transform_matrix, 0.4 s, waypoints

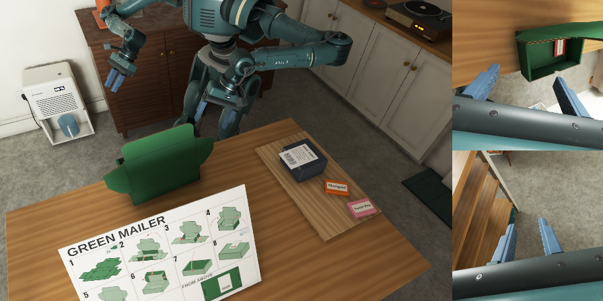R 481 -116 956, 71 0 -71, 0 -100 0, 34. L 406 361 1036, 41 -16 -90, 71 -56 42, 85. Base. Camera 913 869 1688, -51 -44 -74, -68 73 4
right matrix: 0.707 -0.002 0.708 0.481 -0.002 -1.000 0.000 -0.116 0.708 -0.001 -0.707 0.956; gripper: 0.034
left matrix: 0.576 0.709 0.407 0.406 0.810 -0.564 -0.163 0.361 0.114 0.424 -0.899 1.036; gripper: 0.085
base: 0.000 0.000 0.000

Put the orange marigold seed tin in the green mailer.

right matrix: 0.707 -0.003 0.708 0.481 -0.003 -1.000 -0.001 -0.116 0.708 -0.001 -0.707 0.956
left matrix: 0.687 0.628 0.366 0.304 0.710 -0.686 -0.157 0.487 0.153 0.368 -0.917 1.020; gripper: 0.091
